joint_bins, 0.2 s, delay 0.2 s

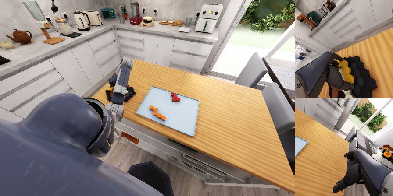R joints 55 90 -53 97 70 -98 34, 514 -268 1156, 0 0 -100, 100 0 0, 96, tips 15 -12 123, 21 106 124, 4 106 125, -13 107 122, -28 104 102. L joints 44 46 -18 68 -27 -112 78, 422 571 902, -3 -1 -100, 51 -86 -1, 57, tips 15 1 125, 15 -98 126, 6 -45 63, -10 -43 56, -22 -41 51. Torso joints 578. Base. Head 35 50. Camera 97 45 1435, 53 37 -76, 58 -82 0

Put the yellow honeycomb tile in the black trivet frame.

128 128 128 128 128 128 128 255 128 128 128 128 128 128 128 128 128 128 128 128 128 128 128 128 126 128 127 128 130 130 112 128 128 128 128 128 128 128 128 128 128 128 128 128 128 128 128 128 128 128 128 128
